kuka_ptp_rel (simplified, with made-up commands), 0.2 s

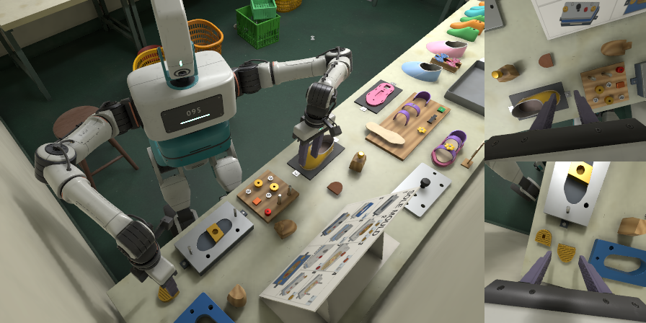R joints 118 31 -122 69 -61 85 -89, 565 -252 72, -1 0 -100, 87 49 -1, 69. L joints 116 64 -92 113 109 -104 -116, 386 299 119, 0 -1 -100, 23 -97 1, 44. Torso joints 206. Base. Camera 944 -150 954, -59 23 -77, 40 92 -4

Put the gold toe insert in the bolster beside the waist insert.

R: PTP_REL {A1 -1.91, A2 0.52, A3 -0.32, A4 1.24, A5 -1.21, A6 -2.39, A7 0.66}
L: PTP_REL {A1 -0.04, A2 3.22, A3 0.53, A4 0.16, A5 -0.71, A6 -1.42, A7 -2.86}
